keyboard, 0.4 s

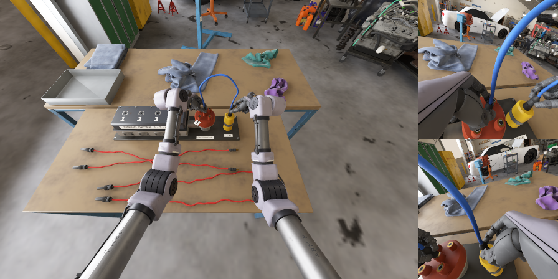R 119 536 500, -72 69 5, 25 19 95, 2, tips 15 35 124, 21 58 125, 5 45 63, -12 43 56, -28 40 51. L -23 533 501, 70 71 -10, 1 -15 -99, 0, tips 14 -35 123, 21 -55 124, 5 -45 62, -12 -43 56, -28 -40 51. Base. Head 0 59. Camera 698, 0 86 52, 100 0 0

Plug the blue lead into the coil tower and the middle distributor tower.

R> f2 x2 L> d1 f2 s1 B 0 0 -0.1
